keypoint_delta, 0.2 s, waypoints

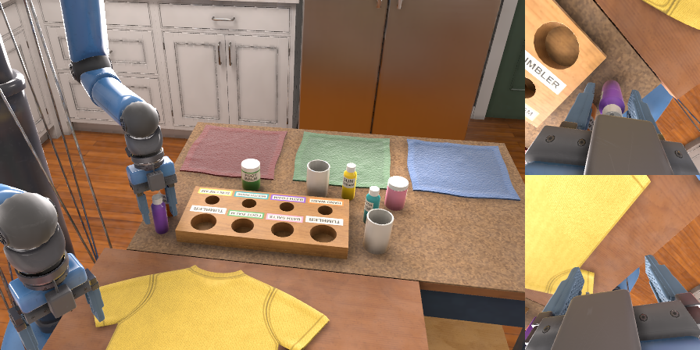R -315 633 493, 0 100 0, -74 0 -67, 94. L -237 688 852, 8 99 -15, -89 0 -45, 52. Base. Camera 1541, 0 57 82, 100 1 0

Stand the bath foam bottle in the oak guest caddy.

R500500500 L500503500504500502496500498 B500500500
